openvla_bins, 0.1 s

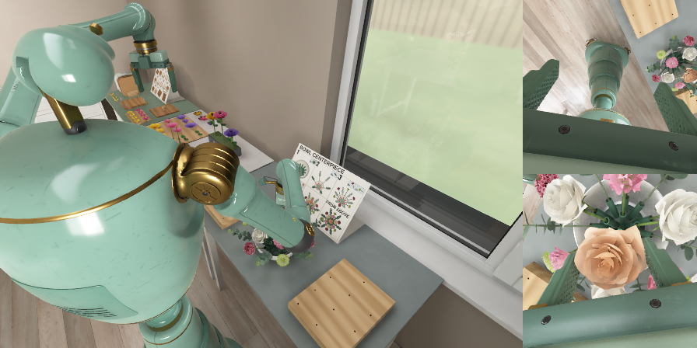R 63 162 1065, -17 83 53, 6 -52 85, 71. L -361 -298 942, 3 80 60, 99 4 -10, 110. Base. Camera 1816, -3 -79 -61

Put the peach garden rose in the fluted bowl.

128 129 129 128 128 128 144 128 128 128 128 128 128 255 128 128 128
